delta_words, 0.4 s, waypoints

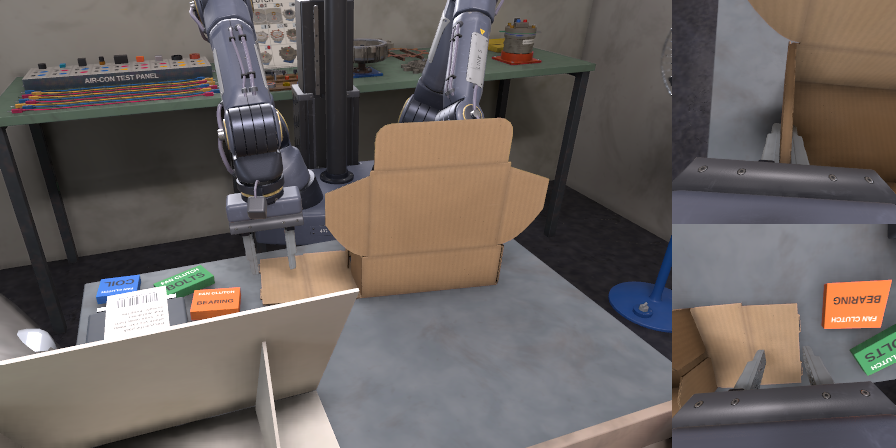R -105 457 726, 6 100 2, -99 6 -15, 50. L 240 473 804, 9 81 -57, -99 0 -16, 8. Base. Camera 495, 0 47 88, 100 1 0

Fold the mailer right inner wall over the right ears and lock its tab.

R left 1 down 26 near 2 ccw 1 L right 1 down 6 near 2 tipnear 1 close 2 B500500500
